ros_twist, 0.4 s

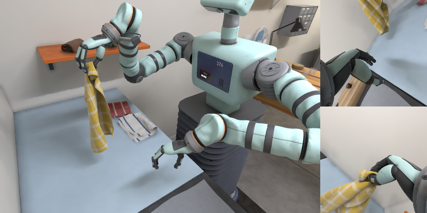R 592 -72 1190, 34 1 -94, 94 3 34, 0, tips 14 36 102, 18 48 104, 3 47 104. L 465 179 932, 15 -9 -98, -85 49 -17, 50, tips 12 -8 104, 18 -71 106, 3 -71 105. Base. Camera 731 502 1414, -49 -69 -53, -82 57 3

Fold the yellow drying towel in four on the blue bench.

right_twist: {linear: {x: -0.018, y: 0.026, z: 0.095}, angular: {x: 0.00, y: -0.01, z: -0.09}}
right_gripper: {position: 0.000}
right_thumb: {thumb_x: 0.000, thumb_y: 0.000, thumb_z: 0.000}
right_index: {index_x: 0.000, index_y: 0.000, index_z: 0.000}
right_middle: {middle_x: 0.000, middle_y: 0.000, middle_z: 0.000}
left_twist: {linear: {x: 0.000, y: 0.001, z: 0.000}, angular: {x: 0.00, y: 0.00, z: 0.00}}
left_gripper: {position: 0.050}
left_thumb: {thumb_x: 0.000, thumb_y: 0.000, thumb_z: 0.000}
left_index: {index_x: 0.000, index_y: 0.000, index_z: 0.000}
left_middle: {middle_x: 0.000, middle_y: 0.000, middle_z: 0.000}
cmd_vel: {linear: {x: 0.000, y: 0.000}, angular: {z: 0.000}}
